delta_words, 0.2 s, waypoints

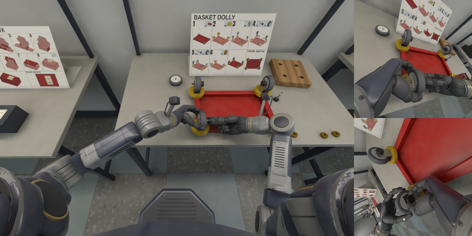R 141 513 317, -100 1 3, 2 87 50, 18, tips 15 29 124, 24 62 126, 6 61 125, -10 43 56, -22 42 50. L 96 510 318, 87 48 -12, 1 -26 -97, 69, tips 14 -5 124, 23 -88 125, 6 -88 125, -10 -43 56, -22 -41 51. Base. Head 0 57. Camera 599, 0 84 54, 100 0 0

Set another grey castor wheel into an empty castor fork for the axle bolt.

R left 6 close 15t502518494i498488496m500493497r500500500l501499500 L right 0 close 15t501484500i500508500m500507499r500500500l501501501 B500500500
